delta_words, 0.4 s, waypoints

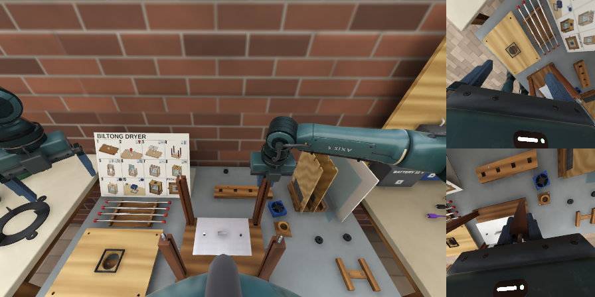R 130 432 352, 0 99 15, 100 0 -3, 26. L -388 340 276, 0 100 0, 77 0 63, 110. Base. Head 0 40. Camera 712, 0 64 77, 100 0 0

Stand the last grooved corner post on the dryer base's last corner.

R right 1 down 4 away 2 tipaway 0 close 14 L left 1 near 1 tipaway 0 B500500500 E500500
